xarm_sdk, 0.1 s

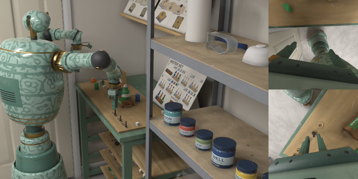R 231 -446 71, 1 2 -100, 96 29 2, 25. L 327 -94 231, 0 0 -100, -76 -64 0, 110. Base. Camera -1301 -1531 873, 80 49 -35, 53 -85 0
right.set_servo_cartesian([230.6, -446.0, 71.4, 179.1, -0.8, 107.1])
right.set_gripper_position(194)
left.set_servo_cartesian([326.5, -94.2, 230.9, 179.9, 0.1, -49.9])
left.set_gripper_position(850)
base.move(0.0, 0.0, 0.0)

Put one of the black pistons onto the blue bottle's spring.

right.set_servo_cartesian([231.4, -446.0, 69.9, 179.2, -0.8, 107.1])
left.set_servo_cartesian([326.5, -94.3, 230.9, 179.9, 0.1, -49.9])
